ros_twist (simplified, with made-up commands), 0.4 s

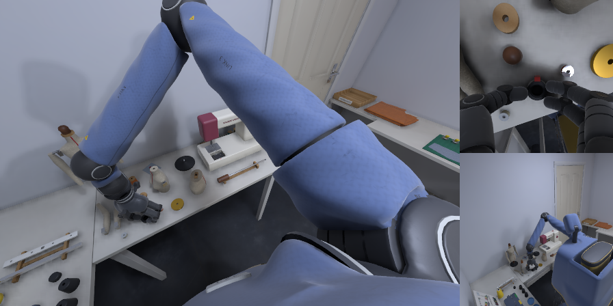R 540 153 773, 0 0 -100, -41 -91 0, 28, tips 0 -26 158, 15 25 160, -15 24 159. Base. Camera 129 -39 1430, 63 -33 -70, -46 -89 0

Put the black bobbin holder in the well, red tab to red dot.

twist: {linear: {x: 0.000, y: -0.005, z: 0.061}, angular: {x: 0.00, y: 0.00, z: -0.14}}
gripper: {position: 0.013}
thumb: {thumb_x: 0.000, thumb_y: 0.004, thumb_z: 0.000}
index: {index_x: 0.000, index_y: -0.004, index_z: -0.001}
middle: {middle_x: 0.000, middle_y: -0.006, middle_z: 0.000}
cmd_vel: {linear: {x: 0.000, y: 0.000}, angular: {z: 0.000}}
